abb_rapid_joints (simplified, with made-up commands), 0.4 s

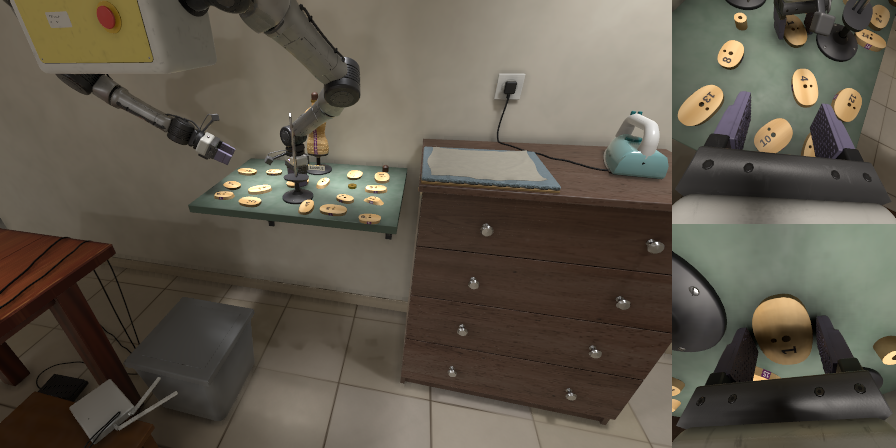R joints 51 27 -100 75 59 -56 105, 456 -159 838, 0 0 -100, 70 71 0, 66. L joints 51 42 -109 102 -32 -8 -97, 388 73 945, 29 -78 -56, -94 -35 0, 67. Torso joints 571. Base. Camera -641 -605 1340, 83 23 -51, 25 -97 -3
T_ROB_R: MoveAbsJ [50.8,26.9,-100.3,74.8,58.8,-56.4,105.5], v10, fine, tool0;
T_ROB_R: g_MoveTo 66.0;
T_ROB_L: MoveAbsJ [51.1,41.8,-108.9,102.1,-32.1,-7.8,-97.1], v10, fine, tool0;
T_ROB_L: g_MoveTo 66.8;
Set_torso [571.1];
Set_base [0.0,0.0,0.0];

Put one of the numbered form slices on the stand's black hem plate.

T_ROB_R: MoveAbsJ [50.3,26.4,-100.2,73.8,58.7,-55.9,105.1], v20, fine, tool0;
T_ROB_L: MoveAbsJ [51.1,41.8,-108.8,102.0,-32.2,-7.8,-97.1], v10, fine, tool0;
Set_base [0.0,-0.1,0.0];
